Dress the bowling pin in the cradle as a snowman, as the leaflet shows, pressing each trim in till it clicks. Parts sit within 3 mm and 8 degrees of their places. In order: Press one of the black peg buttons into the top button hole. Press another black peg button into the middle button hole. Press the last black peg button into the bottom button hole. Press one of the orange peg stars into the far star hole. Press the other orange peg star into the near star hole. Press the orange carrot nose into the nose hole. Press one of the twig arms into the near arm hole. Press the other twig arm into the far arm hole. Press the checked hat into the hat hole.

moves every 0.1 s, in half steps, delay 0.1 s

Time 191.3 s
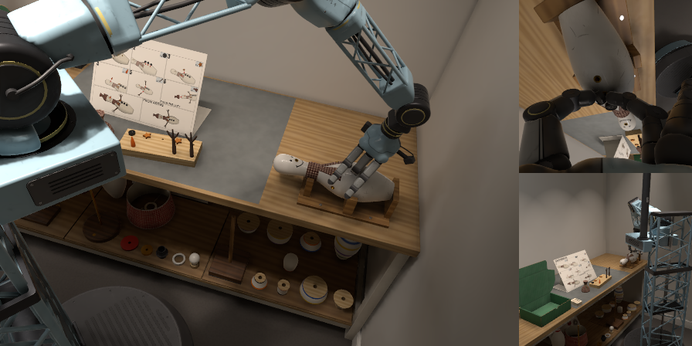C546 R590708456483597516437502423014t500473658i530624657m500510660r470624657e511570441

Ri500495504r500493505
Ri500494505r500495504
Ri500494505r500495504
R495516494r500495503
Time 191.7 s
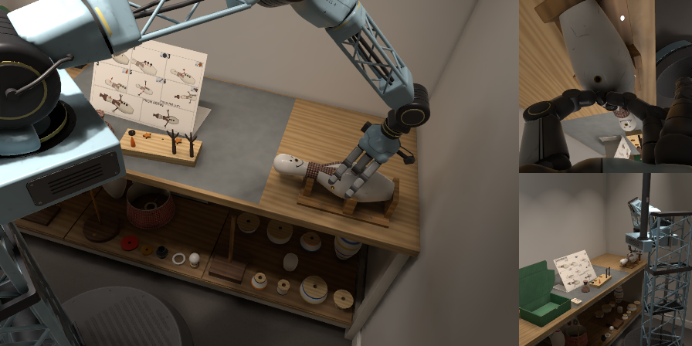C546 R590708456483597517437502423014t500473657i530618663m500511659r470616664e511570441

R495518494i500499501r500497502
R495518494
Ri500502498r500499501
hold
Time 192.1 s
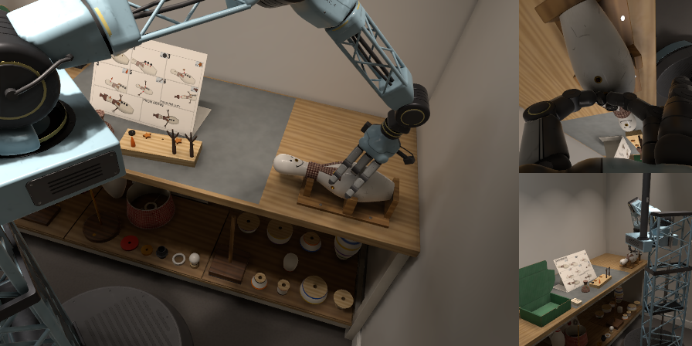C546 R591708456483597517437502423014t500474657i530615665m500511659r470612667e511570441

hold
R497514495
R498510493t500504500i500504497m500496499
R500506494t500501500i500502498m500499500
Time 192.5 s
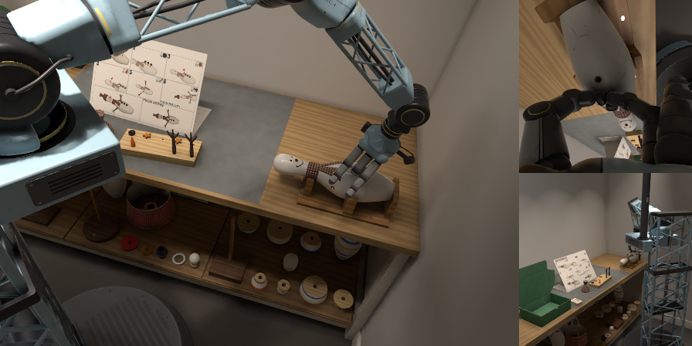C546 R591708456483597517437502423014t500474657i530611668m500511659r470610668e511570441

R502504494t500499500i500501499m500500499
R501502496m500501500
R502502499t500501500m500500499
R501500502t500501500m500501500
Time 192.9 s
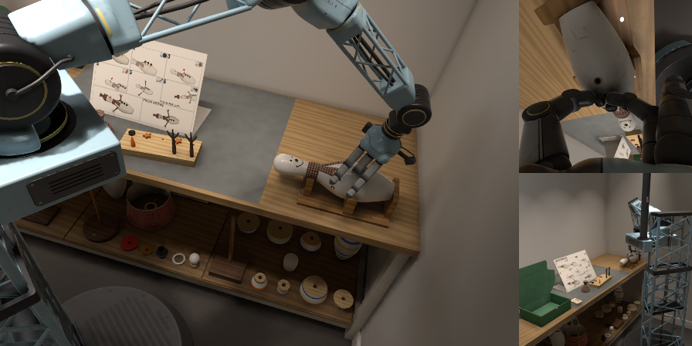C546 R591708455482597516437501423015t500473657i530607671m500511659r470610668e511571440

Rt500499500m500502500
R501498502t500495500m500505501
R501496502t500498500i500508494m500503501r500504498
R501494502t500497500i500507495m500508501r500507495
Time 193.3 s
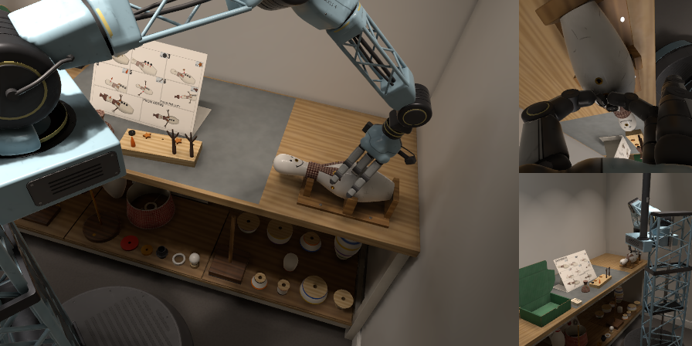C546 R591708456482597516437501423020t500471657i530607671m500514659r470610668e511571441

R499490502t500495501i500513491m500511501r500510492
R499484502t500494502i500510492m500512501r500509493
R500478500t500497501i500507494r500507494
R498474499i500505496r500505496
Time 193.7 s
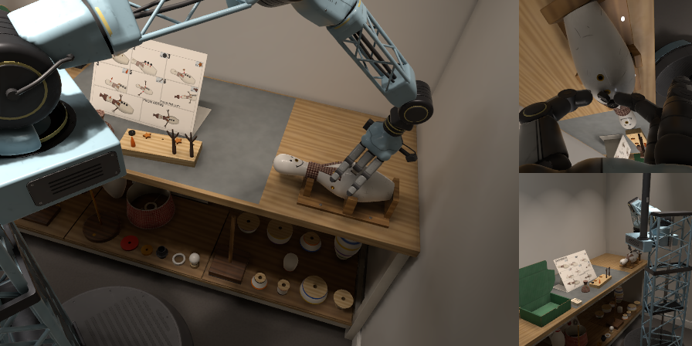C546 R591705456482597516437501423035t500466658i530615665m500525660r470621660e511570441

R498470499t500502500i500506495m500502500
R499480502t500503500
R500492500t500503500i500505496
Ri500505496
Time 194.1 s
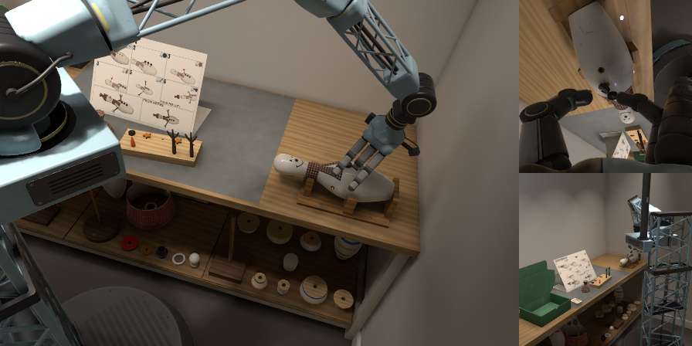C546 R591701456482597516437501423037t500468658i530617664m500528660r470625657e510566441

R501500498i500505496
R501500498498502499500t500502500i500506495m500498500
R499500502490510499500t500501500m500499499
R499500504482518499500t500502499i500501499m500496498r500498502e478504531
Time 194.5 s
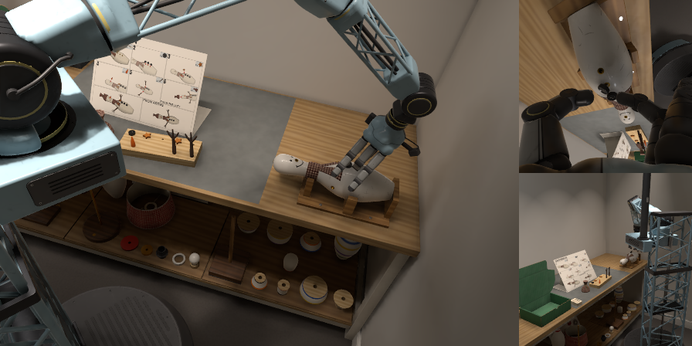C546 R591701456483597515435500424034t500470658i530622659m500527660r470625657e510566441

R496498507476524497500t500501500i500502498m500498500r500500499
R496498505472526496500t500500499m500499500
R498500506472526496500t500502500i500501499m500498500r500499500
R498500506471526498500t500501500i500503497m500500501r500503497
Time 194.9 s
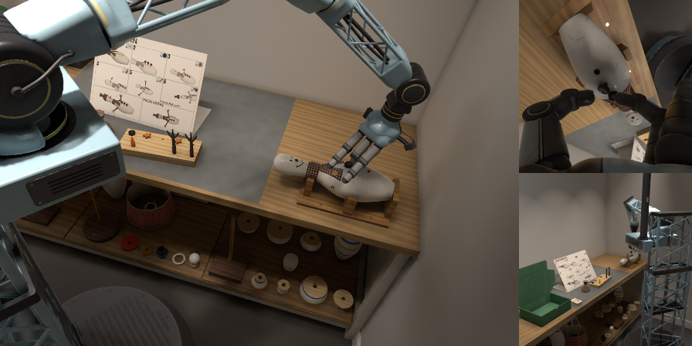C546 R591700457486599501423490437031t500471657i530622660m500525660r470621661e505568449

R498500506471526498500m500499500
R498500508472526496500t500502499i500501499m500496499r500503497
R497500510472526496500t500501500i500505496m500501500r500505496
R498500508472526496500m500501500
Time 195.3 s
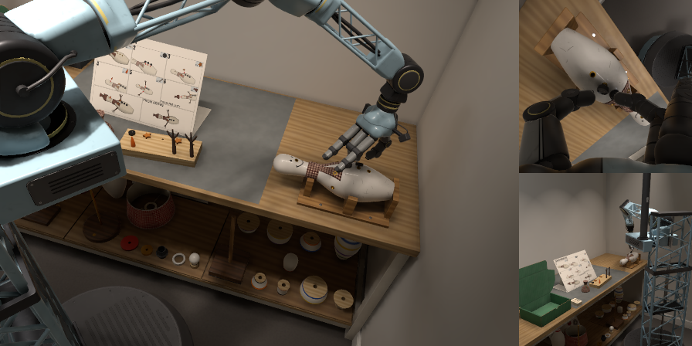C546 R591700458487598484412481456028t500472657i530621661m500523659r470619662e499576458

R498502506471526498500i500504496r500505496
R499502504474524496500i500501499r500505496
R499502504480518498500
R499500502486512498500
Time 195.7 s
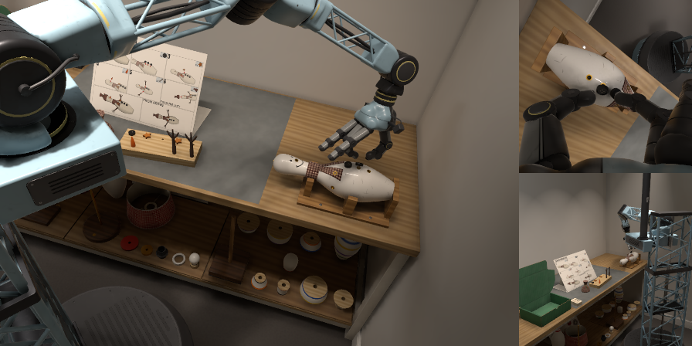C546 R590700459485594468405477477029t500472658i530625657m500525660r470624658e497586461

R500500500492508500500
R502500501496504501500
R500500500498502501500
hold
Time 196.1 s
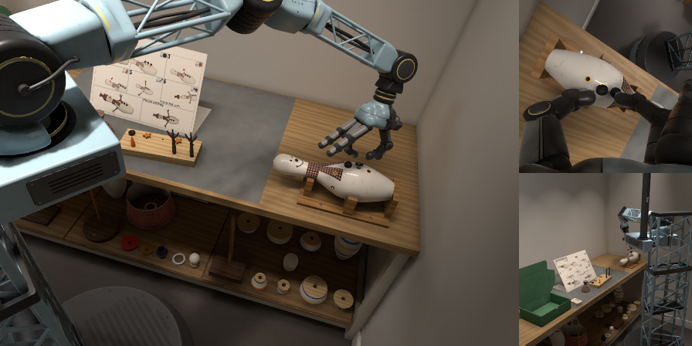C546 R590700459484592464404476483029t500472658i530625657m500525660r470623658e497591461

R501500498
hold
hold
hold
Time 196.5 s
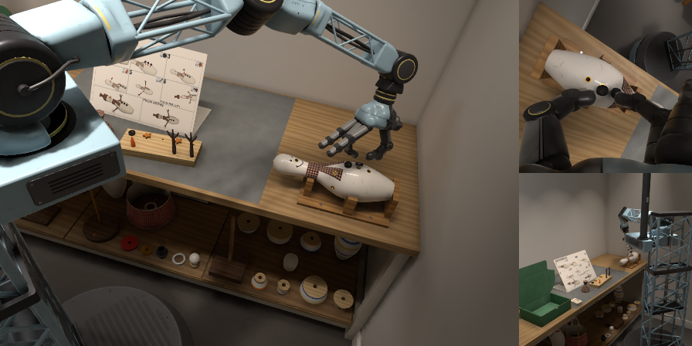C546 R590700459484592463404476483029t500472658i530625657m500525660r470623658e498592460

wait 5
R498510499501502498500
R496520499501502496500
R497524497
R499520498
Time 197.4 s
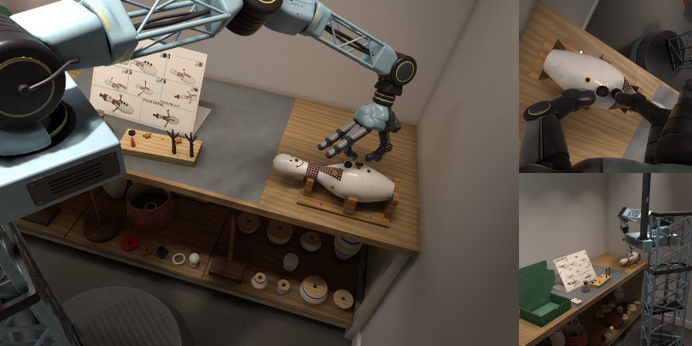C546 R590702459484592464404477484029t500472658i530625657m500525660r470623658e497592461

R499516498
R499514498
hold
R501504498
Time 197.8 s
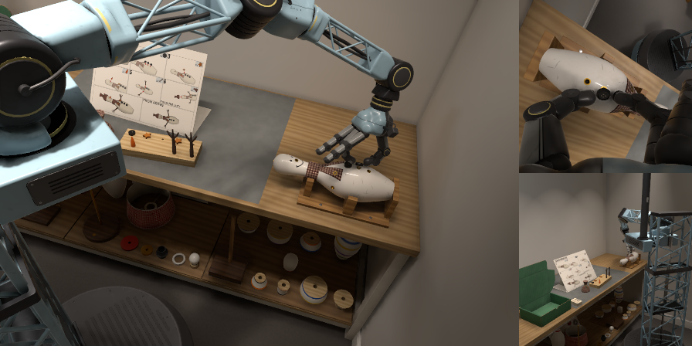C546 R590706458485592464404478484029t500472658i530625657m500525660r470623658e497595461

Rt500502500m500499500r500501499
Rt500506500m500495500
Rt500509500m500492500
Rt500511500m500489500r500502498
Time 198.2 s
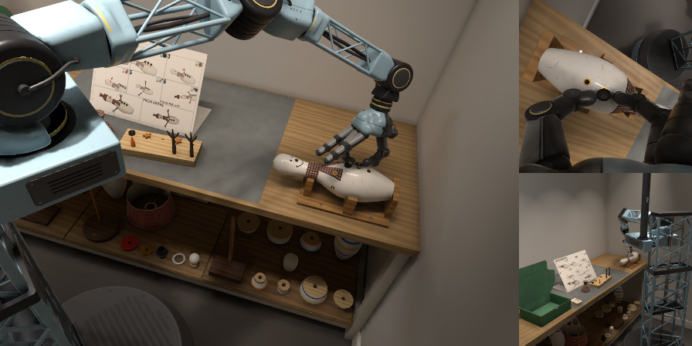C546 R590706458485592464404478484025t500475658i530625657m500523660r470623659e497595461

Rt500500499i500499501m500499500r500502498
Rt500500498i500495504m500498498r500499500
Rt500499498i500493506m500497497r500497502
Rt500502499i500493506m500496498r500496503
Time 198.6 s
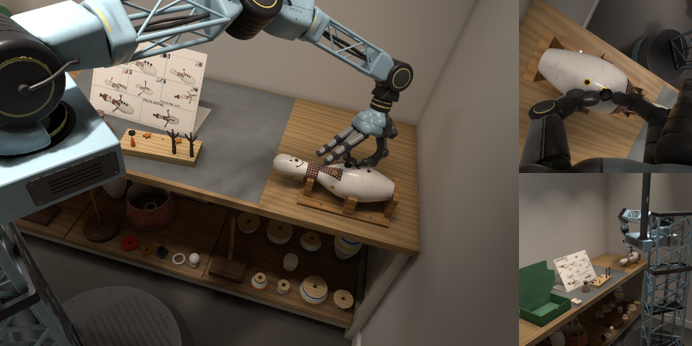C546 R590706458485592464404478484017t500479657i530622659m500519659r470620661e497595461

Ri500492506m500497500r500497502
Ri500492506r500499500
Rt500501500r500501499
Rt500501500i500493505m500496499r500502498
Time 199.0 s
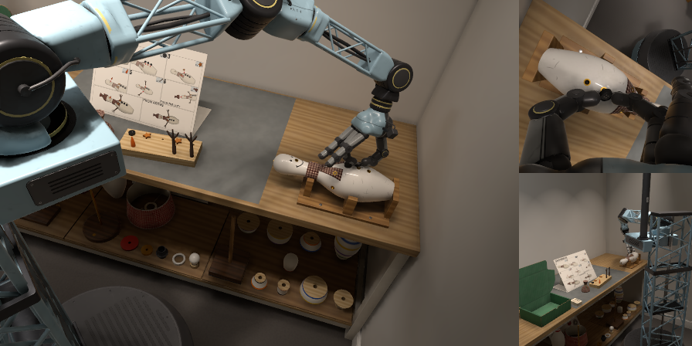C546 R590706458485592464404478484016t500480657i530613666m500519659r470610669e497595461

R500496500m500496498
R499490504t500502500i500497502m500495498r500504497
R499482504
R499476502i500499500m500497499
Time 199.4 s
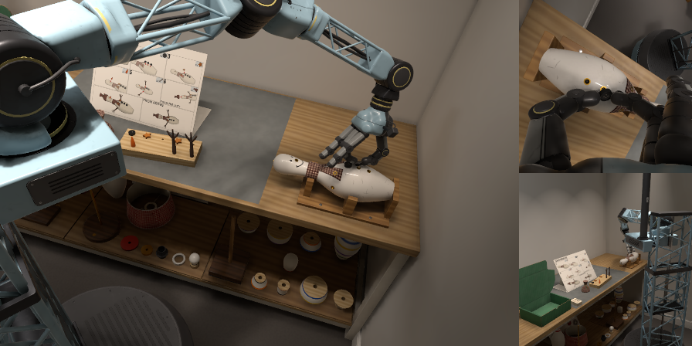C546 R590705458485592464404478484016t500479657i530608670m500518659r470608670e497594461

R500474500
R500478500i500499500
R498486499i500498501
hold
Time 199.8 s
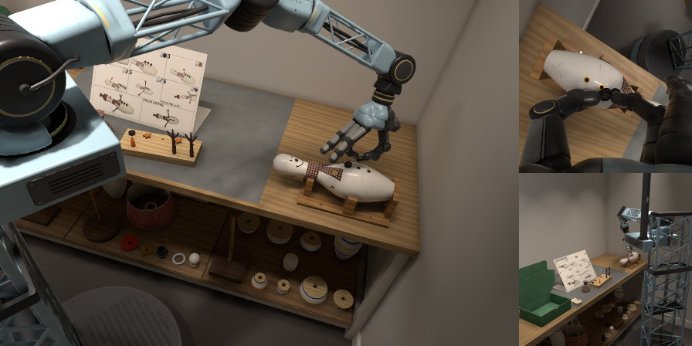C546 R590700459485592464404478484016t500480657i530606670m500519660r470609670e496591462

R500500500
hold
R500498500
R500484500502504499500
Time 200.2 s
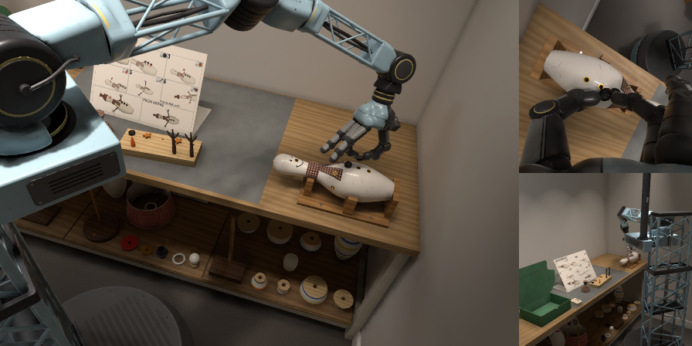C546 R590700459485592464404478484016t500480657i530605671m500519660r470609670e496590462

R501468498509510499500
R501460496518520497500
R502462492526532497500e516426476
R502470492532540499500t500502499m500496498e521428467
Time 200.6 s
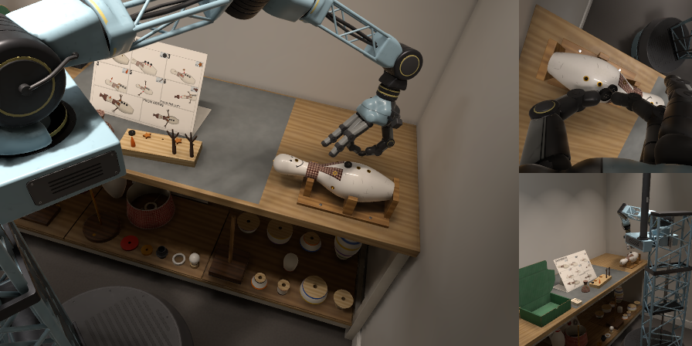C546 R590694458483595474402481492016t500480657i530605671m500519660r470609670e496584462

R502480492533542502500t500503499i500498501m500495498r500503498e525438460
R500492492532542504500i500495503m500494498r500502499
R502500492534540506500t500504498i500493504m500493497r500501499
R501512490533540508500i500493503m500492496r500499501
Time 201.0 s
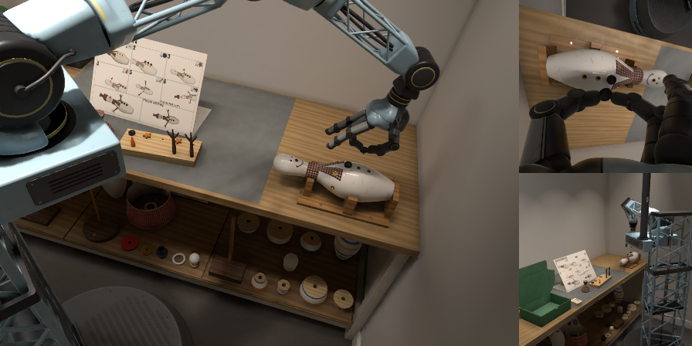C546 R590691458479598502404479517015t500480657i530602673m500518660r470610669e501571455

R503520490531540509500t500505498i500495502m500491496
R502530492524530510500i500496501r500496502
R502530494517518507500i500498501r500497502
R501526498508508502500m500491495
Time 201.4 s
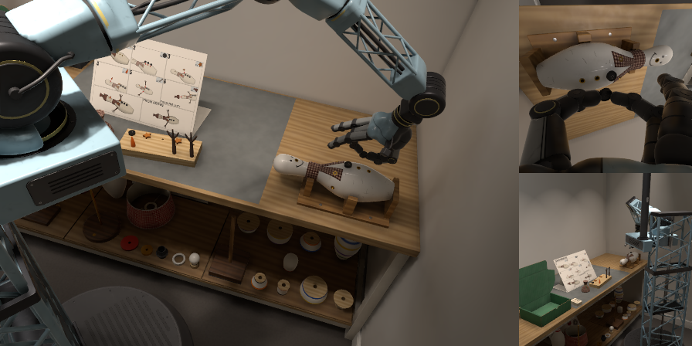C546 R590696456476594526412468535014t500480657i530595676m500518660r470607671e508568445

R498518499t500504498r500496502
R498510499r500498501
R500506500
Rr500497501
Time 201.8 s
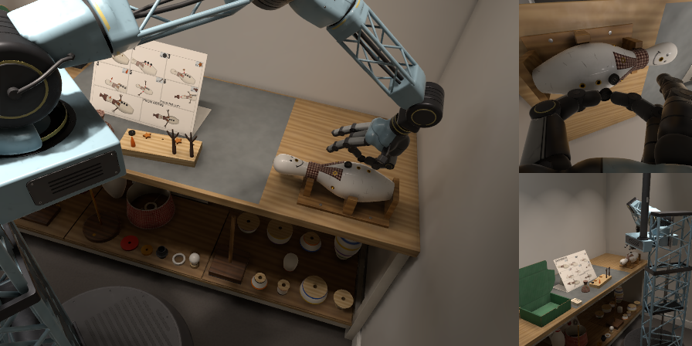C546 R590699456476593528413467536014t500480657i530595676m500518660r470604673e510571443

hold
hold
Rr500496502
R500502500r500495502
R499510502500500506500
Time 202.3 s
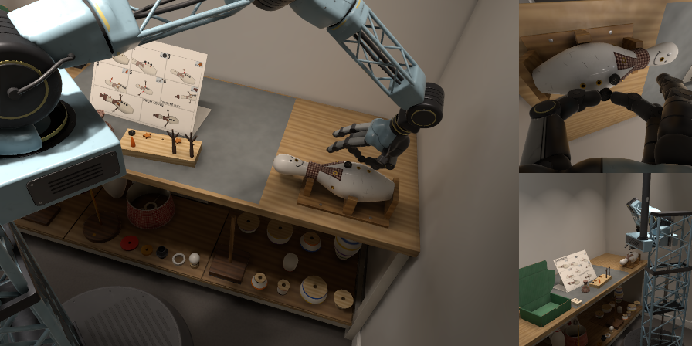C546 R590699456477593528413467536014t500480657i530595676m500518660r470599674e510571443

R500518500501500511500
R502522499501500511500
R501522498
R498516499501500504500
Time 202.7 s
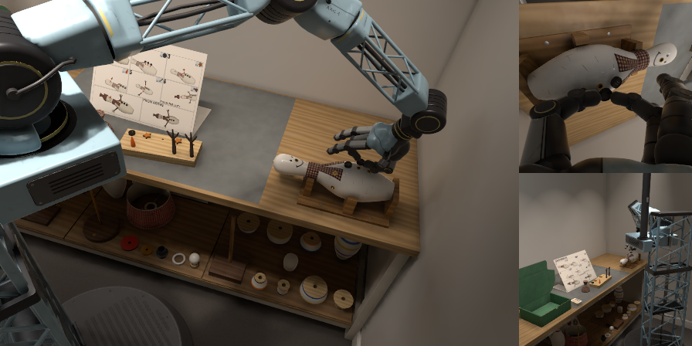C546 R590703456471591528415462536014t500480657i530595676m500518660r470595676e512576440

R500514500
R502512499
R500510500
R501506498
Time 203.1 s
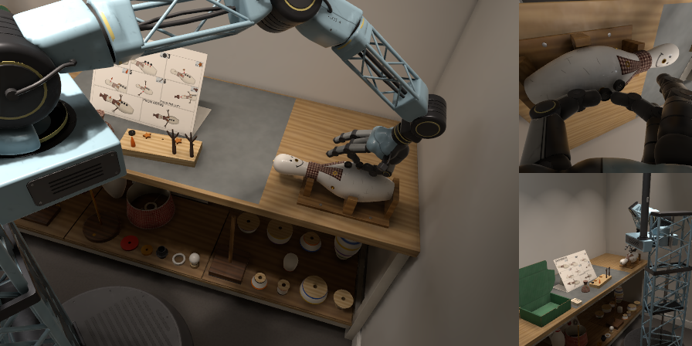C546 R590706456469591528416460536014t500480657i530595676m500518660r470595676e514580439

R500502500
hold
hold
Rt500502500m500495497
Rt500501500m500499500
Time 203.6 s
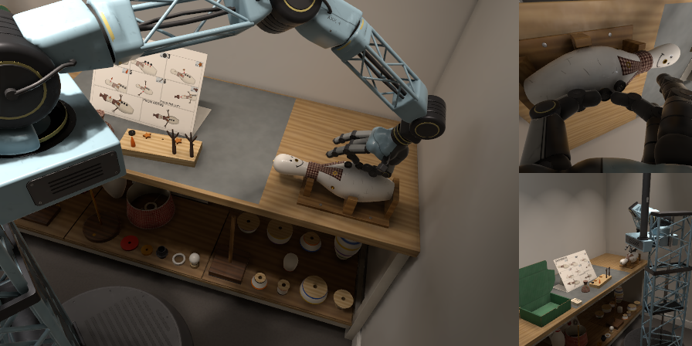C546 R590706456470591528416460536014t500481657i530595676m500518660r470595676e514581439

Rt500499500m500501500
Rm500501500
Rt500498500m500502500
Rt500497500
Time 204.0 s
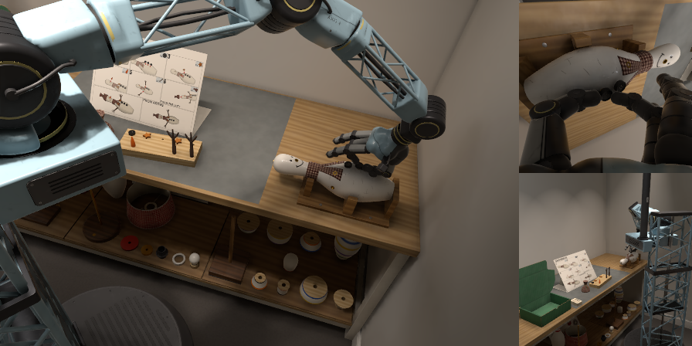C546 R590706456470591528416460536015t500480657i530595676m500519661r470595676e514581439

Rt500494501i500502499m500505500r500502499
Rt500492501i500515492r500515492
Rt500492501i500517491m500503499r500520489
R501502498t500493501i500516490r500520488
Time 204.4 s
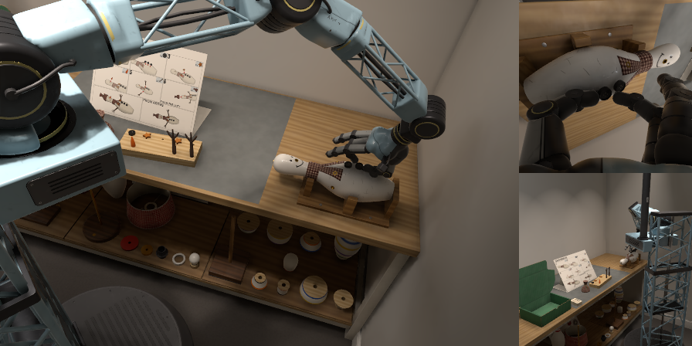C546 R590706456470591528416461536023t500477657i530598675m500523661r470599674e514581439

Rt500494502i500515489r500515489
Ri500513490r500509492
Rt500496503i500509493
Ri500506496r500505496
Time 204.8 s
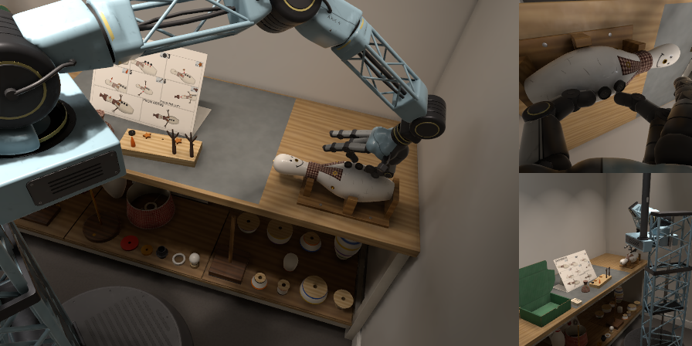C546 R590706456470591528416461536028t500473656i530619662m500524660r470619662e514580439

R498502499497500495500t500497503r500505496
R498500501494500486500
R495498503491500476500t500498503r500504496
R495494503487500469500
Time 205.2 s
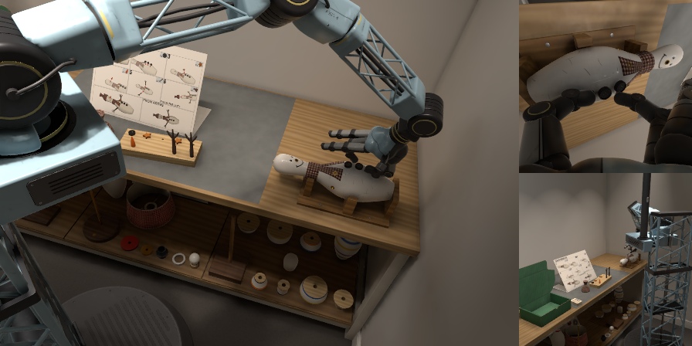C546 R590706456474593527414465537029t500472658i530625657m500524660r470622659e512578442

R495492503483500466500t500500501
R495490503482500463500t500503499
R495492503485502466500t500506498m500497500
R496492501489500476500t500507498m500495500
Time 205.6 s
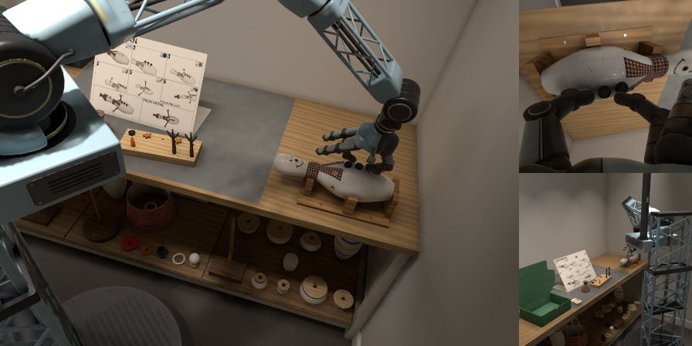C546 R590705456497598517409490539030t500471660i530624657m500524660r470624657e500567455

R500494500492500485500
Rm500495500
Rt500503500m500495500
R500502500t500503500m500495500
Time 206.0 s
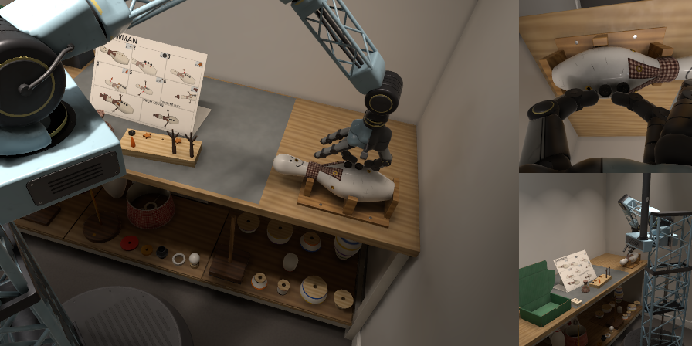C546 R590704456509599512408503540020t500477658i530624657m500520660r470624657e494563460

R500504500t500504500m500495500
R500508500t500504500m500495500
R501512498t500504500m500495500
R501516498t500504500m500495500
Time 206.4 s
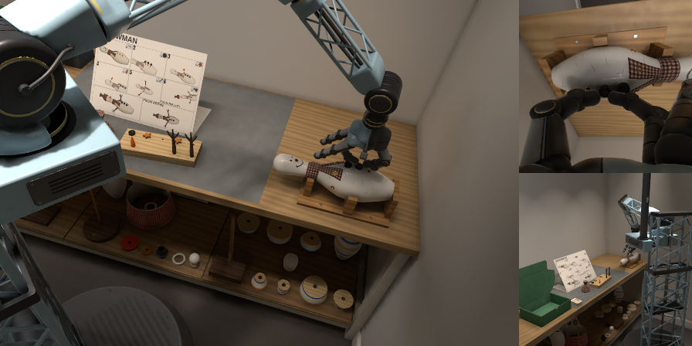C546 R590705456509599512408504540010t500480658i530624657m500513660r470624657e494564460

R501520498t500504500m500495500
R500524500t500504500
R498526501
Rt500503501
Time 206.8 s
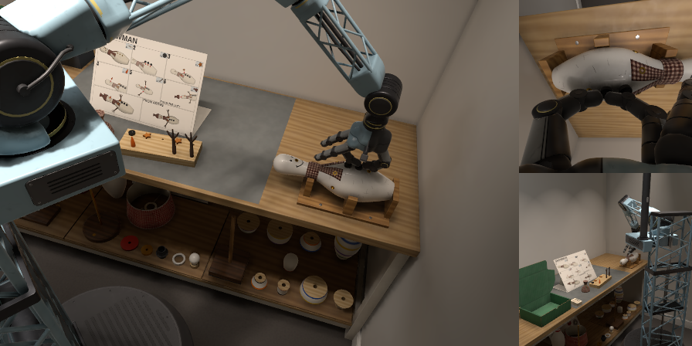C546 R591706456509599512408504540001t500484657i530624657m500508659r470624657e495565460

hold
hold
R495506503500500500500t500503502
R491486503t500499502m500507502
R482462505501498498500t500494502m500514502
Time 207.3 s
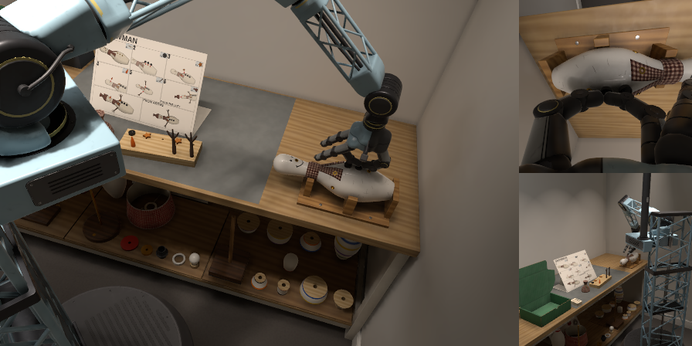C546 R590705456509599511408504540000t500486657i530624657m500507659r470624657e494565460

R470440510499494496500t500490500m500514500
R443436516496488486500t500488500m500512500
R415448526492482479500t500489500m500509500e415402532
R394460530489478474500t500493500e405400529
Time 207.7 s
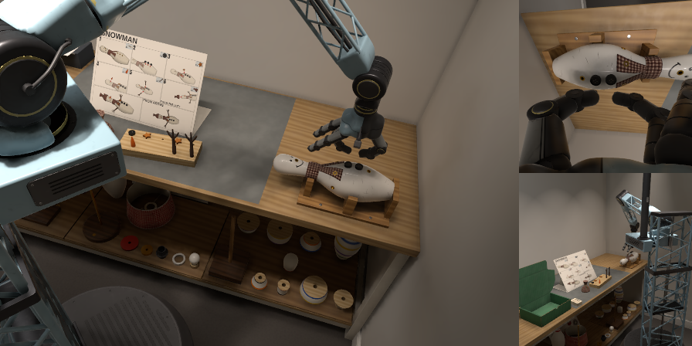C546 R582695459516598511406511534023t500476658i530624657m500522660r470624657e487553464

R390468531489478474500e408408522
R393478530490482478500
R397486529489484480500
R406490526488484484500
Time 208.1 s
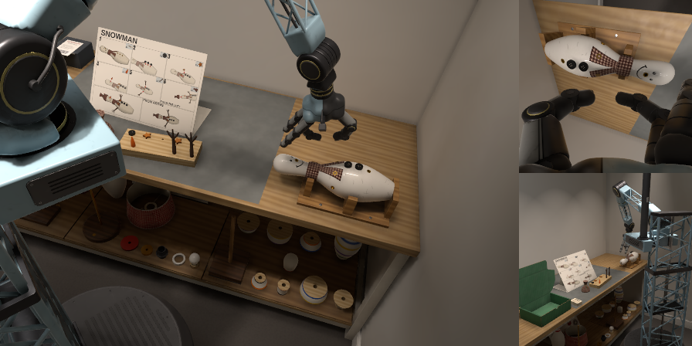C546 R560688465532594508406530519032t500471658i530624657m500527660r470624657e469534467

R414494522489486488500
R420498521490488491500
R417500525491486489500e398510552
R408500526491484489500e389512549
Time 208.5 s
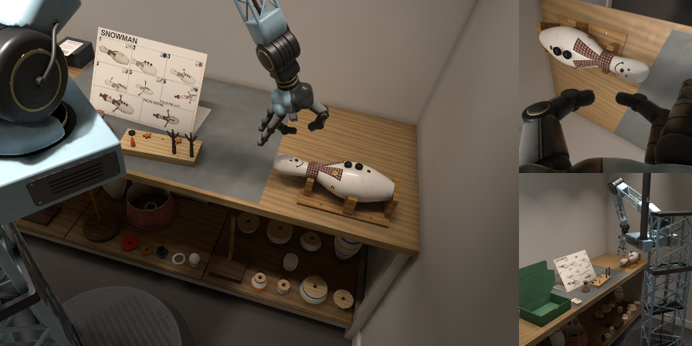C546 R543687470540592505408539506033t500471658i530624657m500527660r470624657e453527472

R402502526488484490500e384512544
R397504529488484492500e382510537
R392506532488484492500e380510528
R388508530487484494500
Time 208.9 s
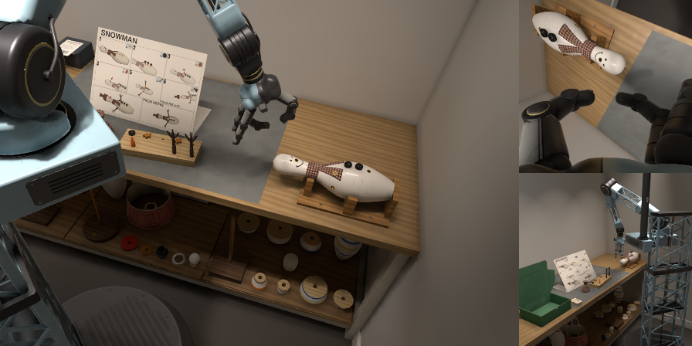C546 R522687476545589504411546492033t500471658i530624657m500527660r470624657e429530481

R388512532487484496500
R389512533488482498500
R392516532489482503500
R393516530488482505500
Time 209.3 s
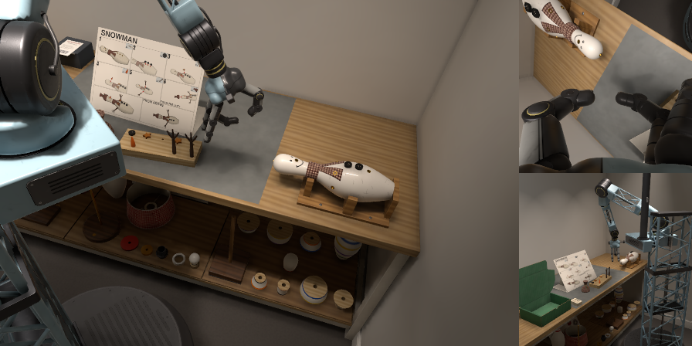C546 R499689483547588502414547477033t500471658i530624657m500527660r470624657e404532485

R393520530488482507500
R392520532489482507500
R394522532491482510500
R394524530490482512500
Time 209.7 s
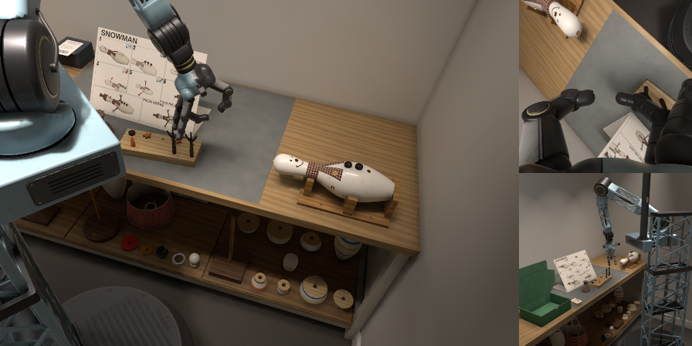C546 R476693490543590501417541462033t500471658i530624657m500527660r470624657e392530482

R396526531491482514500
R396528533493482517500
R396532533492482519500
R399534530494480521500
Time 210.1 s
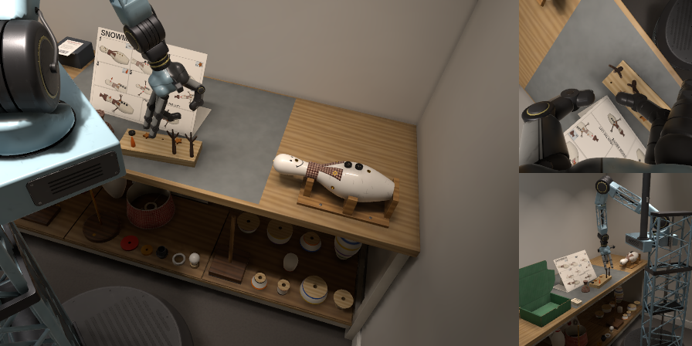C546 R453699496535594500419530449033t500471658i530624657m500527660r470624657e392526480

R401536530495480524500
R401540530494480525500
R403544531496480526500
R405548529498480527500
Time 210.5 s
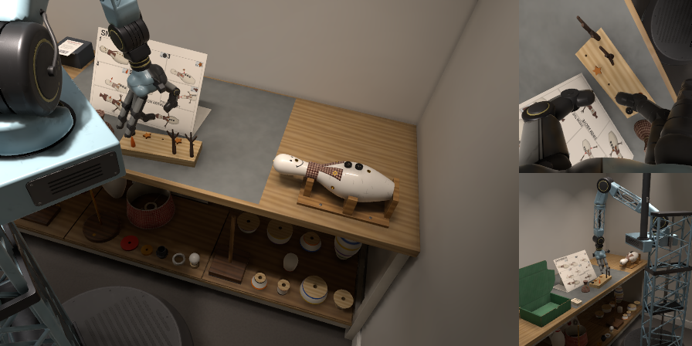C546 R432707503520598500424516437033t500471658i530624657m500527660r470624657e403526481

R408554528498480527500
R412560527499480525500
R425564525500484521500
R442560518500490513500
